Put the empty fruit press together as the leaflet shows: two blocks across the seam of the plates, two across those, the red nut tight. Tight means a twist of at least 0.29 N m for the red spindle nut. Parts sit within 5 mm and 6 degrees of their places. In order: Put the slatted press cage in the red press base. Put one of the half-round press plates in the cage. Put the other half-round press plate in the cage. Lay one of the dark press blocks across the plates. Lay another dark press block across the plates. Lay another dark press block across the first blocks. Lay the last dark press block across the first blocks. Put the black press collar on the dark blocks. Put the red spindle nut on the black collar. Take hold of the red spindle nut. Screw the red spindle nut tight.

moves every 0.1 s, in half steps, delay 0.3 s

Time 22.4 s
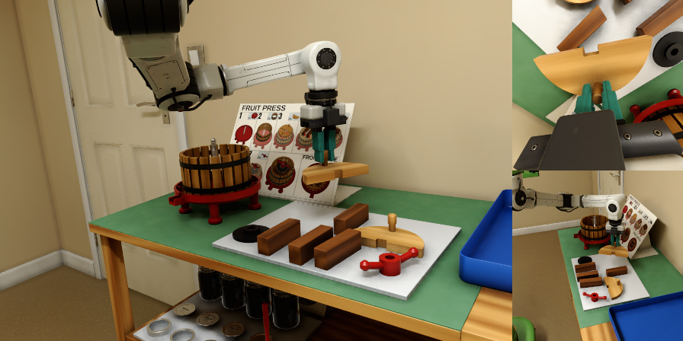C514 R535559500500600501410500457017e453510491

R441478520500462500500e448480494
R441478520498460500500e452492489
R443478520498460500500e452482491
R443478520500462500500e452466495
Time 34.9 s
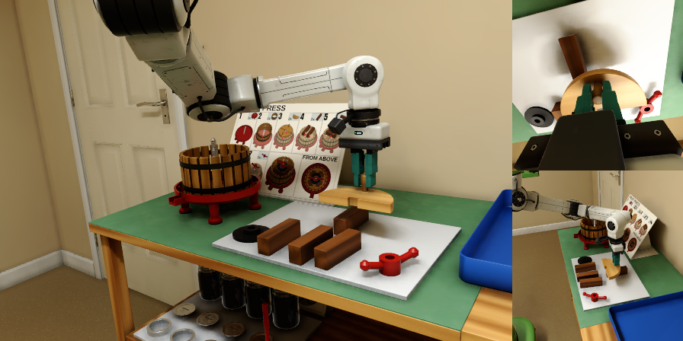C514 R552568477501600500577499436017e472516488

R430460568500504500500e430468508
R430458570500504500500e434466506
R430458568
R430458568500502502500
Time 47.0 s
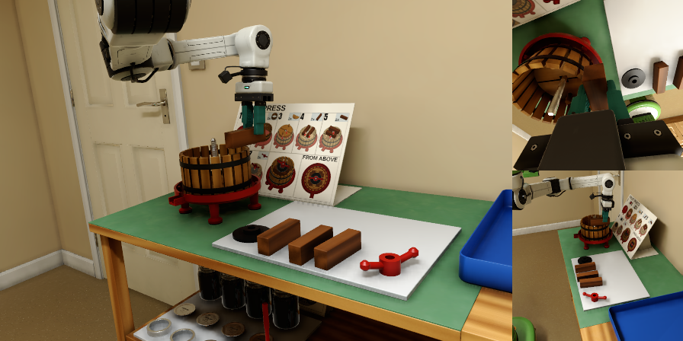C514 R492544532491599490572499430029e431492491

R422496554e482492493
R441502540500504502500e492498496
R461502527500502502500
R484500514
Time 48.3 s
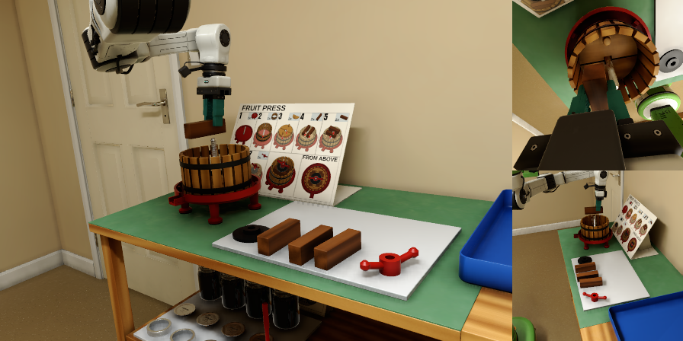C514 R467542549490599491568500427029e423487489

R500572498e504532494
R500574500e506532494
R500570500e510536494
R500560500e510532494
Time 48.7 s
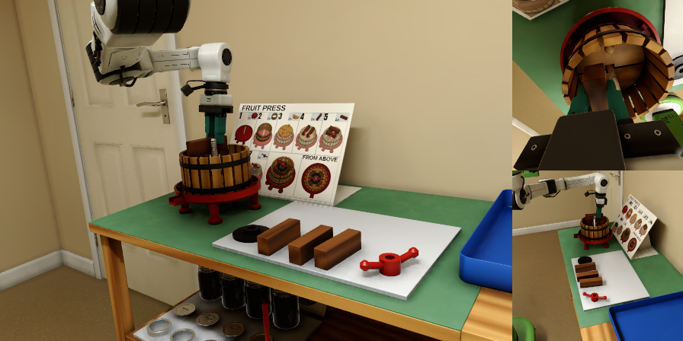C514 R467555549490599491568500427029e424493488

R500548500e508522496
R500534500e506512498
R500520500
R500508500
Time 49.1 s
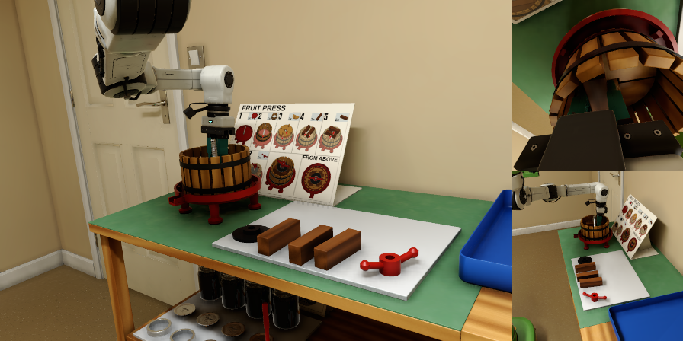C514 R467569549490599491568500427029e426500487

hold
hold
R500500498500500498510
R500500498500500498508
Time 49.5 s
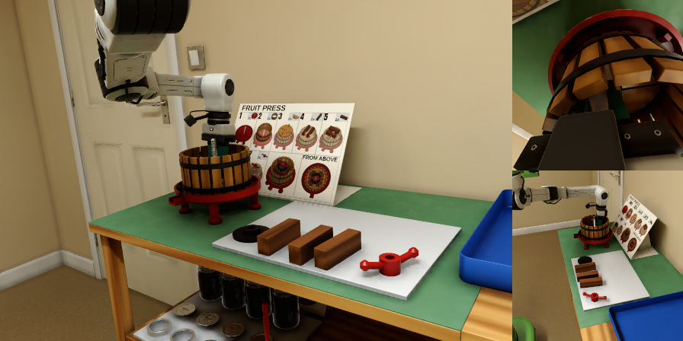C514 R467573549490599491568500427029e427502487

R500500498500500500500
hold
hold
R500500500
hold
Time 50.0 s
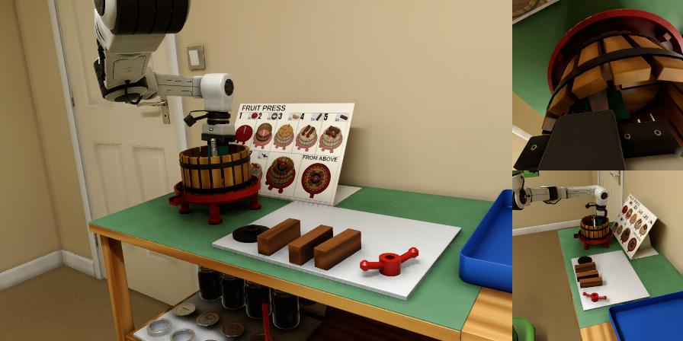C514 R467573549490599491568500427029e427502487

hold
hold
R500482500
R500462498
R500436498
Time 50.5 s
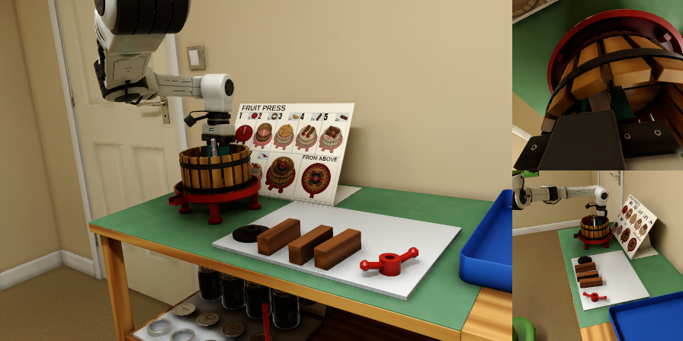C514 R467573549491599491568500427037e427503487

R500416500
R498400500
R500394498500500500511e488444508
R511404482e486450504
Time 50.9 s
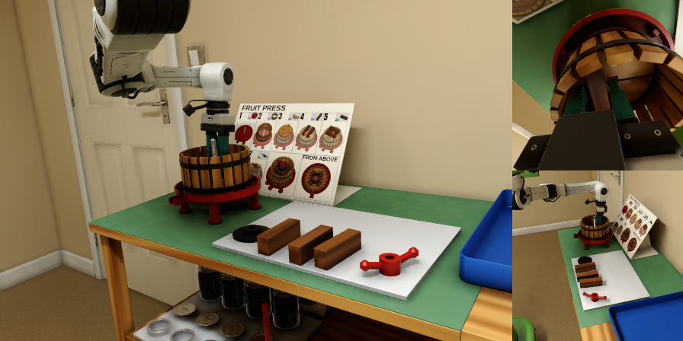C514 R467564549491599491568500427037e425500487

R521422463498498500500e484468498
R534464437498496500500e476480491
R544502417500494500500e476494489
R551528407e482518487
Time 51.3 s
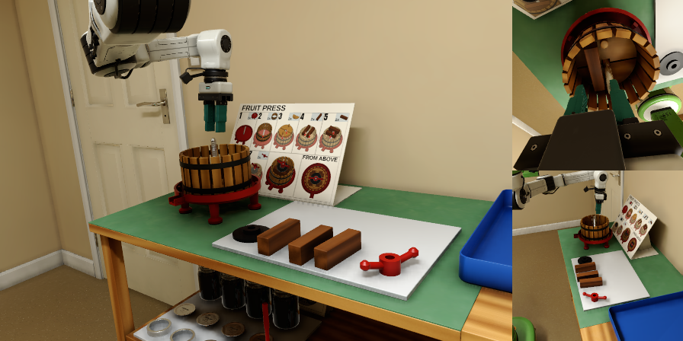C514 R469543546491599491568500427042e422489488

R551536409498496500500e492532490
R551542409498494500500e496538490
R549544411498494500500e502540492
R549548413498494498500e506544492
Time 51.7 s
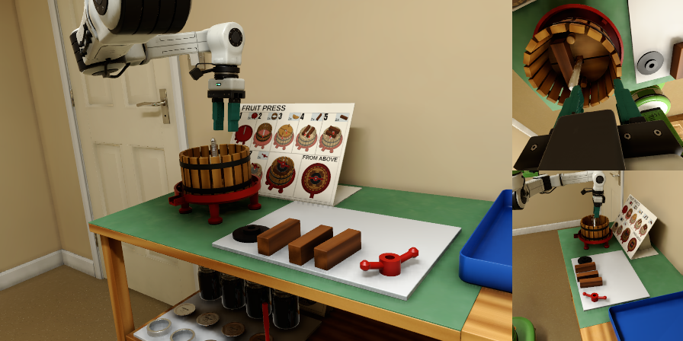C514 R478543530491599491570501429048e418488485

R547552415500494498500
R547554415500496500500
R544556417500496500500
R544560419498496500500
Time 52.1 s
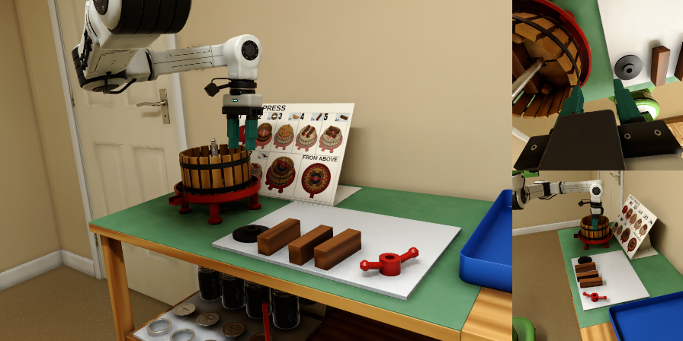C514 R488553511491599491574500432048e418496484

R544560421498496500500e526546495
R544560421500496500500e530544495
R542560423500496500500e532548491
R540556427500496500500e532550489
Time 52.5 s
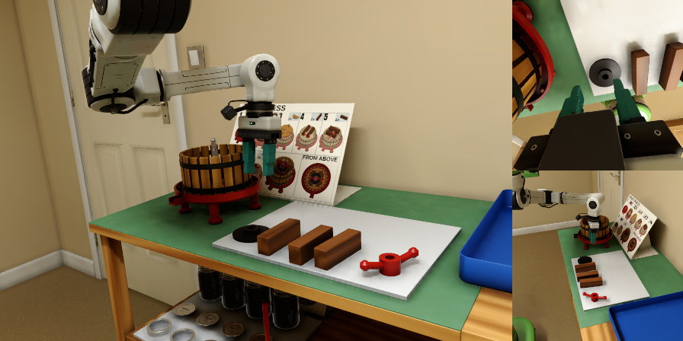C514 R498566494491599490576500435048e421507482

R536550435500496500500e530542491
R527538451
R519524467500498500500
R509512482
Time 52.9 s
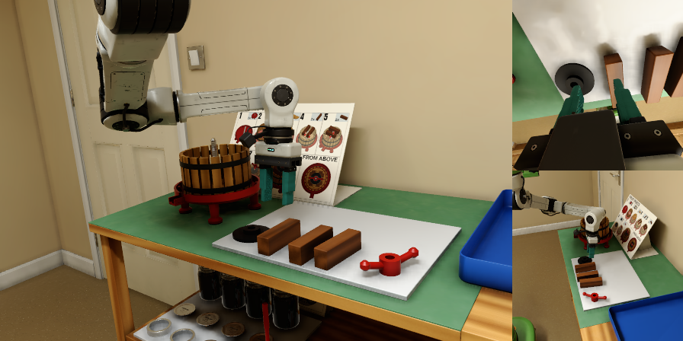C514 R507578478491599490578500437048e428517480

hold
hold
hold
R500516502
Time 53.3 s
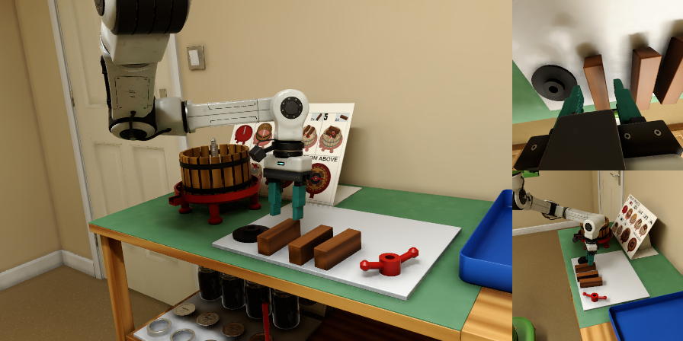C514 R510583472491599490578501438048e433522479

R500532502
R500540500498498498500
R500536498
R500520500500500500500
R500506500
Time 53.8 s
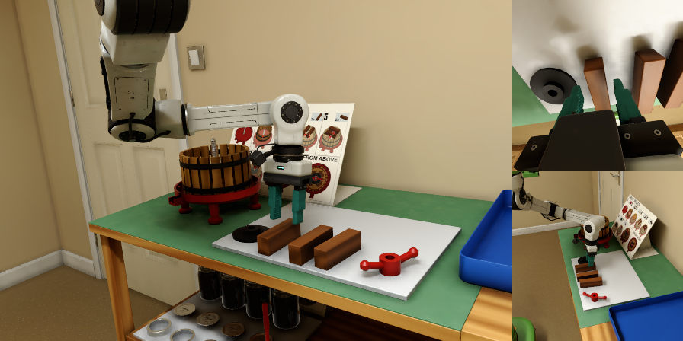C514 R510586472492599490578500438048e433524478

hold
R500500500500500500460
R500500500500500500460
R500498498500500500460
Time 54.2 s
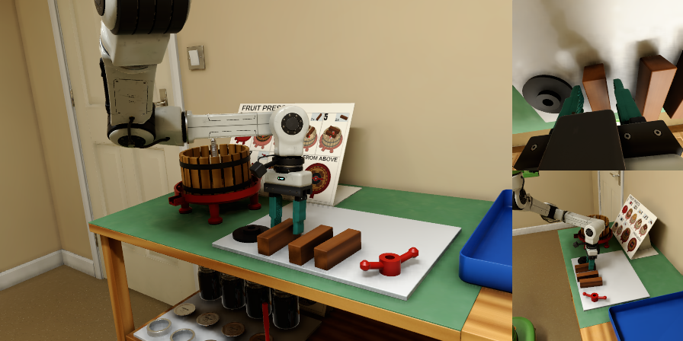C514 R510591472492599489579500438048e432526477

R500498498
hold
R500500500500500500460
hold
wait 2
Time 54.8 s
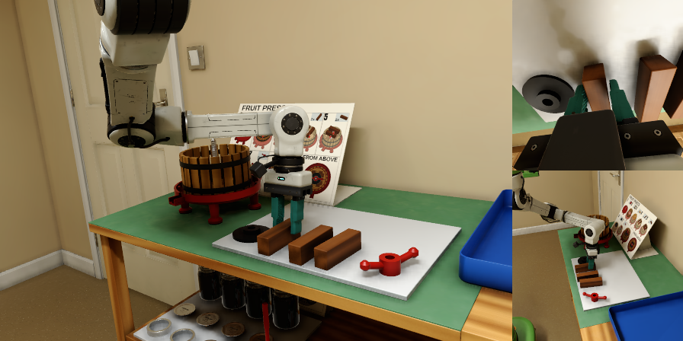C514 R510591472492599489579500438032e432526477

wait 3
R500480500
R500460500
R500450500
R500456500
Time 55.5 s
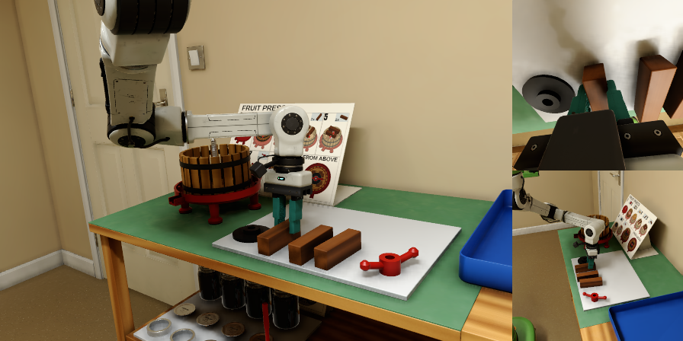C514 R510591472492599489579500438029e432526477

R500472498
hold
R500498500
hold
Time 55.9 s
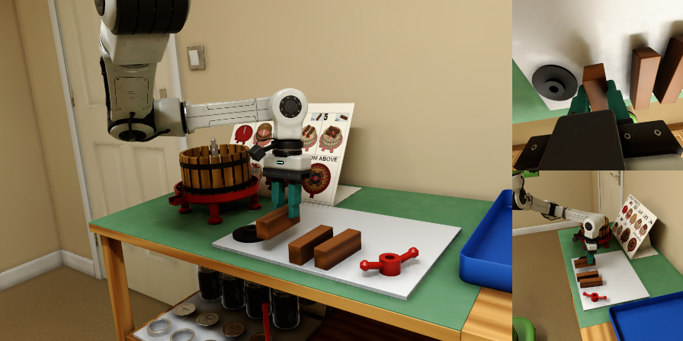C514 R510582472492599490579500439029e432523479

R500498502
R494490512e494486506
R485478526500502500500
R477464545500504500500
R470454561500504500500
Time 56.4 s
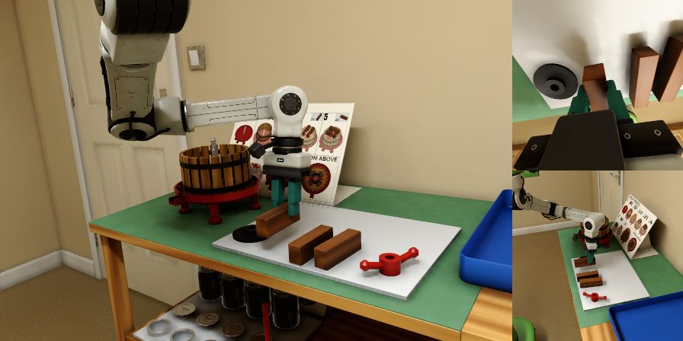C514 R510581472492599489579500438029e432522479

R464446575500504500500
R460442579500506500500
R460440581500506500500
R460440581500506500500e476446511
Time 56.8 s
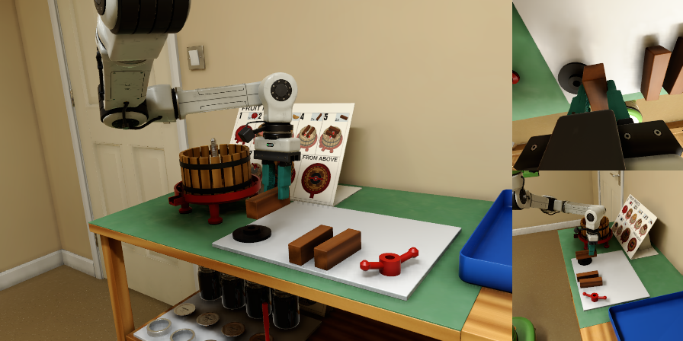C514 R505573483492599490577500436029e428516481

R460440581e480444511
R460440581500504500500
R460442583500506500500
R459446585502506502500
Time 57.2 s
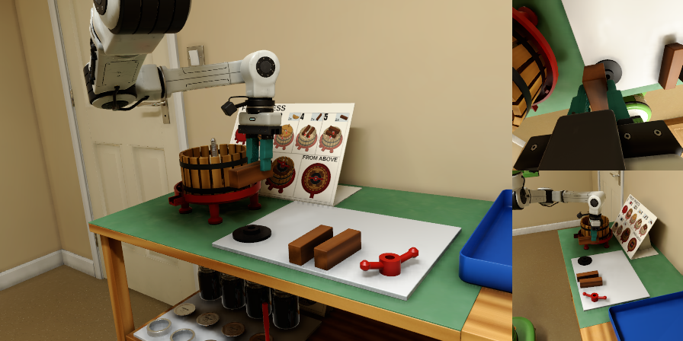C514 R497562498492599490575499433029e422506483

R457450585502506502500
R457454587500506500500e500456510
R458462583500506500500e504462510
R462470575e508468510
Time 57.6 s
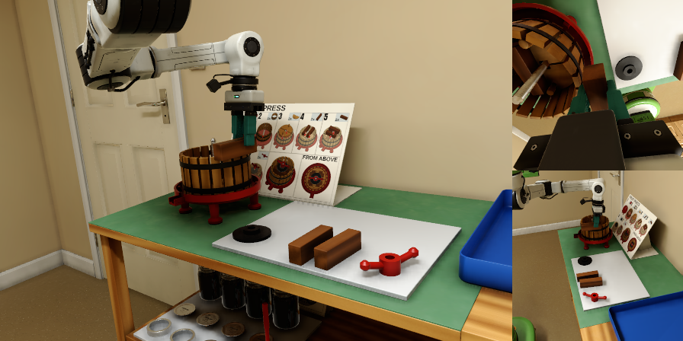C514 R487548518491599490572500430029e420496485

R472478557502504500500
R483484538
R491492518e506504502
hold
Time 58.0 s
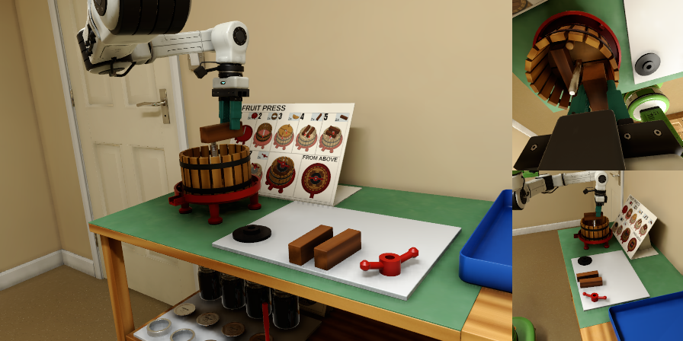C514 R479541535491599490569499428029e421488487

hold
R500500500
R500502500
R500512498
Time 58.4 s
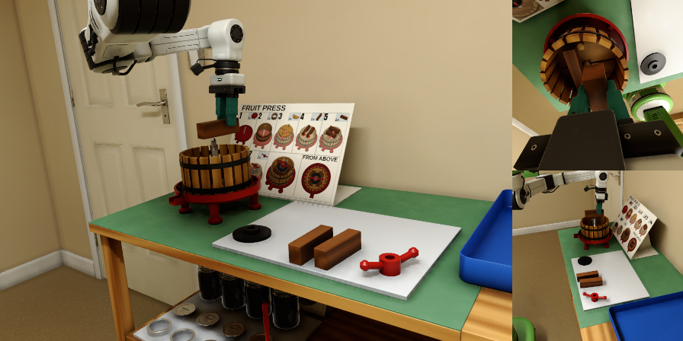C514 R477540538491599491568499427029e422487488

R502526498
R502546500
R502560500
R500568498
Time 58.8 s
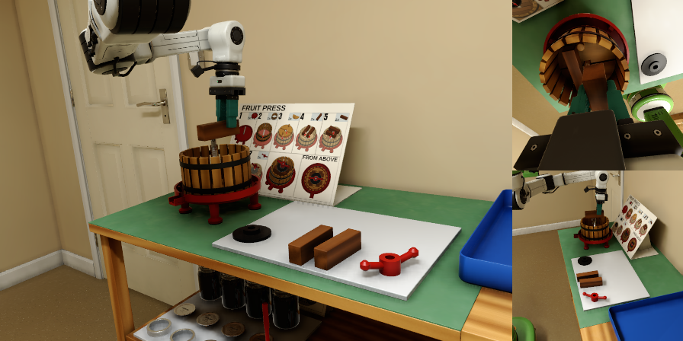C514 R477542538491599491568500427029e422488488

R500572498e504532494
R500574500
R500572500
R500562500
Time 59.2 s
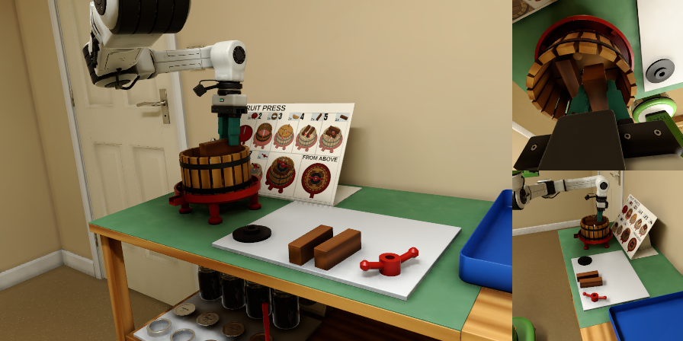C514 R477555538491599491568499427029e423495487

R500548500
R500532500
R500520498
hold
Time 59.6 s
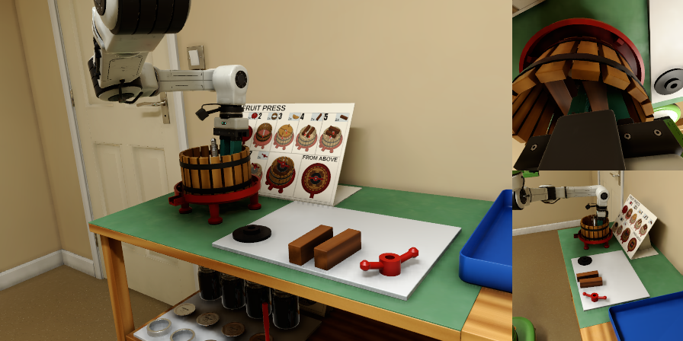C514 R477570538491599491568499427029e424502485

R500500500
R500500500500500500500
hold
R500500500500500500510
R500500500500500500508
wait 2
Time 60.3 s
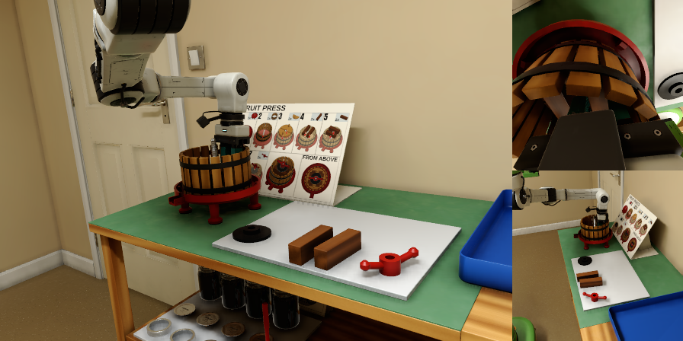C514 R477573538491599491568500427029e425504485

hold
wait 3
R500482500
R500460500
R500432500e490464508
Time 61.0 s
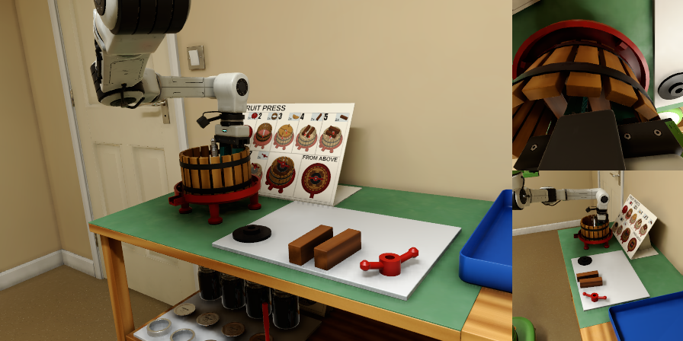C514 R477573538491599491568500427037e425505485

R500410500e488452510
R498394500e488444510
R500392496500500500511e488442508
R511404480e490450506
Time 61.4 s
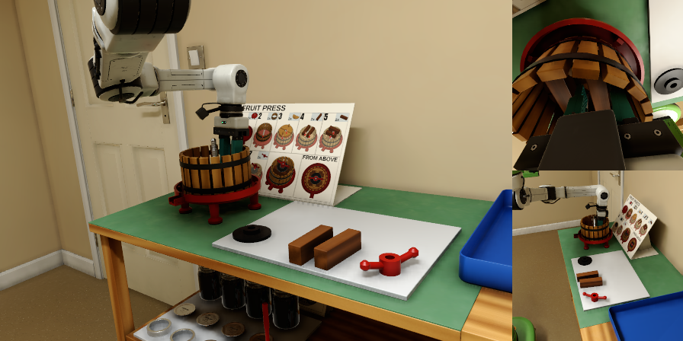C514 R477568538491599491568500427037e424501486

R523426461500498498500e488460502
R538472437502496498500e488478498
R548518419502496498500e490506494
R555544414502498496500e496534492
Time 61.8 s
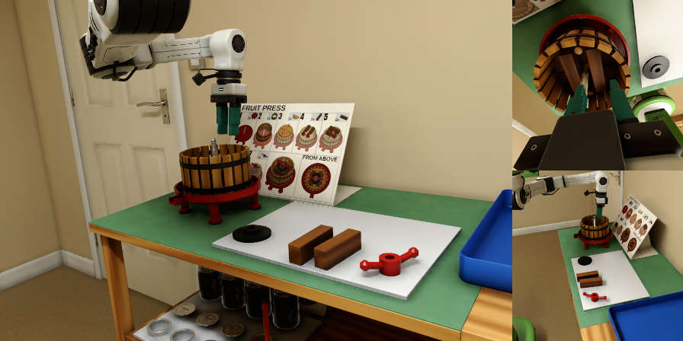C514 R477546538491599491568500427037e421489487

R553552414502496496500e502546492
R553552414502496496500e508544494
R553552414500496496500e514544496
R551552413502496496500e518544497
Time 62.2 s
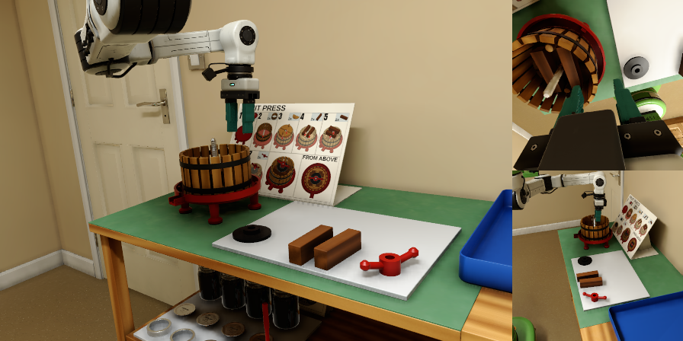C514 R488544521493600493570500429048e419489486

R551552413
R553552414502498498500
R553552416502496496500
R553550416502496496500
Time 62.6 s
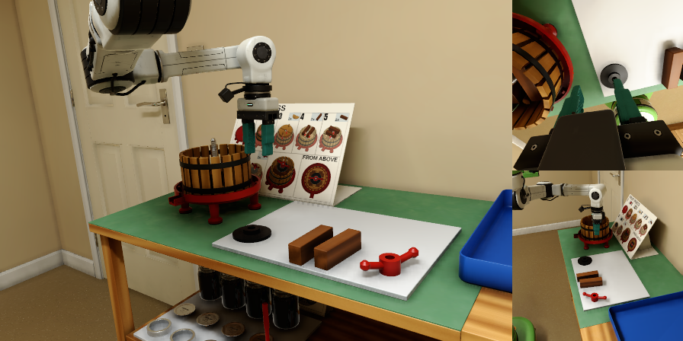C514 R499555503495600495572500431048e422499485

R551550415502496498500e544544499
R551552413502498498500e550542499
R551552415504498496500
R548548419504496496500
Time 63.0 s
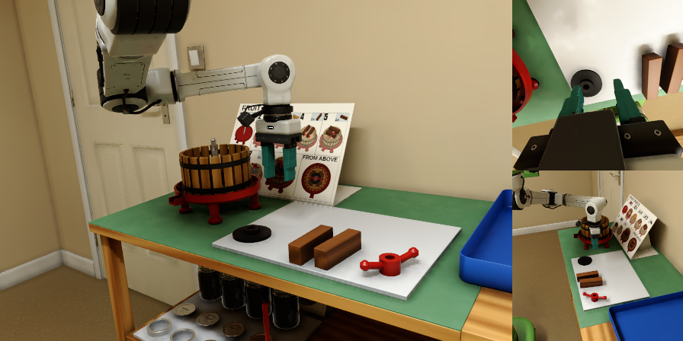C514 R510567485497600497574500433048e429510485

R544542427
R534532445500498498500
R521522465
R511510482
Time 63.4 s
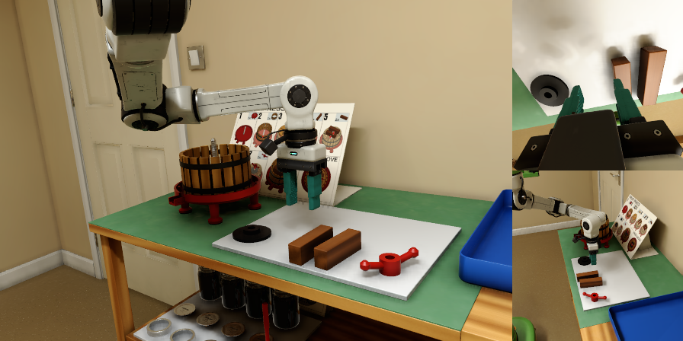C514 R521578467499600499576500434048e440519484

hold
R500498500502500500500
hold
R500500500500500500500
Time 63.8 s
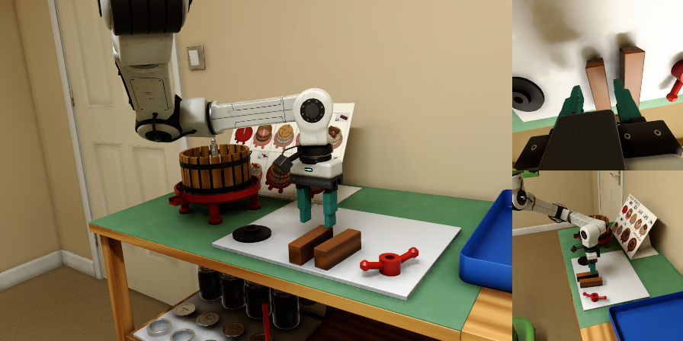C514 R526583459500600500576500435048e446525482

R500502500
R500516500
R500532500
R500538500
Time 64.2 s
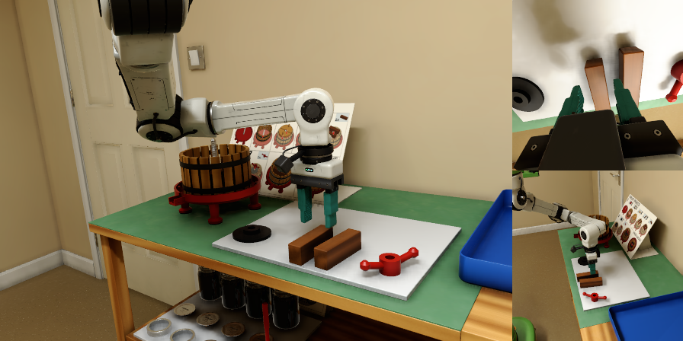C514 R526583459500600500576500435048e447525482

R500534500
R500522500e498502498
hold
hold
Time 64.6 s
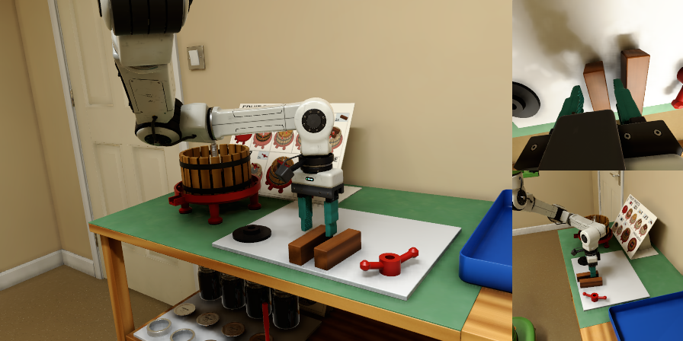C514 R526588459500600500576500435048e446527480

R500498500500500500460
R500498500500500500460
R500498500500500500460
R500500500500500500460
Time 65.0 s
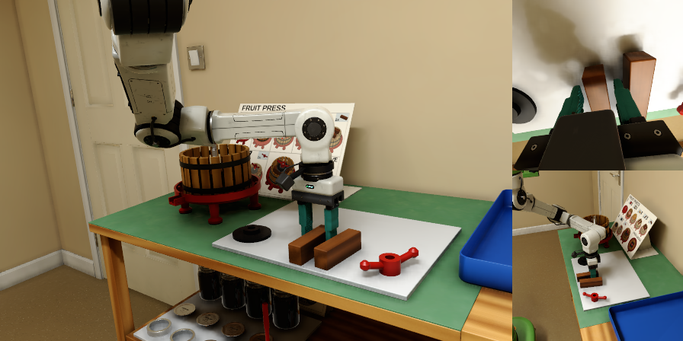C514 R526591459500600500576500435048e446527480

R500500500500500500463
hold
hold
hold
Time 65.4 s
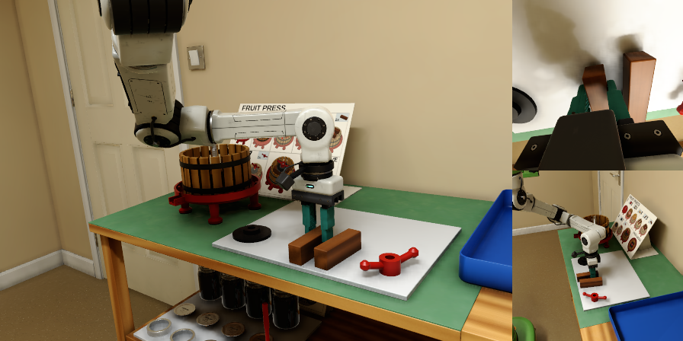C514 R526591459500600500576500435030e446527480

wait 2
R500486500
R500472500
R500454500
R500446500
R500452498
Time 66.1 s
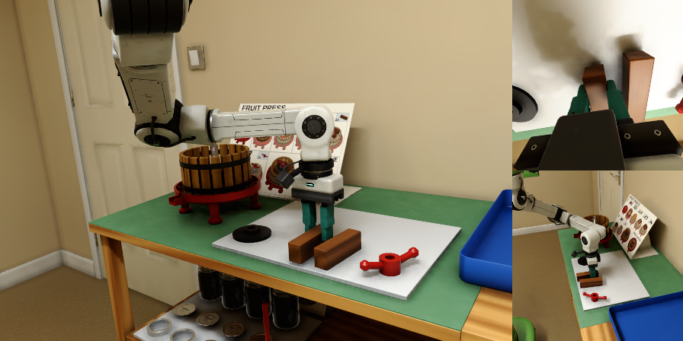C514 R526590459500600500576500435029e446527480

R500466500
R500482500
R500494500
hold
